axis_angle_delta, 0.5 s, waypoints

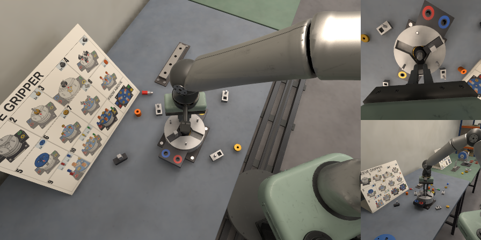R 397 361 92, 0 0 -100, 27 96 0, 11. Base. Camera 155 464 686, 37 -14 -92, -34 -94 1

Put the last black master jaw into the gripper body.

position: 0.0 0.0 0.0; gripper: 2.6
base: 0.0 0.0 0.0
